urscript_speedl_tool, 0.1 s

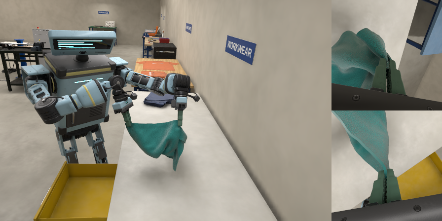R -154 513 1020, 31 94 -14, -32 -4 -95, 3. L 94 491 999, 0 86 -51, 2 -51 -86, 4. Base. Camera 1614, 2 39 92, 100 -5 0

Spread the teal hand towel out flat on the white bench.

speedl(in_tool([-0.026, 0.044, -0.017, 0.17, -0.20, -0.52]), a=5) # right
rq_move(245) # right
speedl(in_tool([-0.019, -0.039, -0.022, 0.24, 0.11, -0.16]), a=5) # left
rq_move(251) # left
set_base([0.000, 0.000, 0.00])
